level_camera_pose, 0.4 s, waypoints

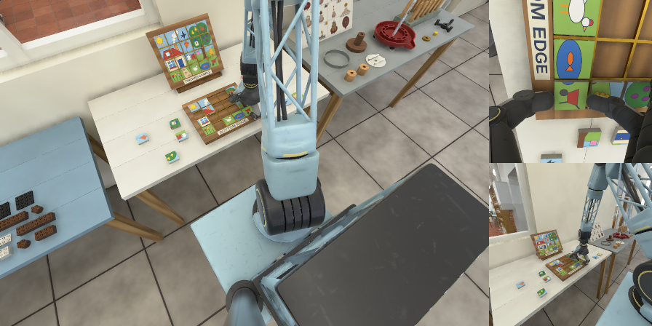R 18 775 685, -4 99 10, -52 -10 85, 43, tips 0 -34 158, 30 115 165, 0 32 160, -30 114 165. Camera 803, 0 89 46, 100 0 0
R504694421496599510448490585043t500500500i500500500m500500500r500500500

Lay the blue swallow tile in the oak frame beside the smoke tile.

R505693421496599510448489585047t500497500i500508494m500503500r500509493
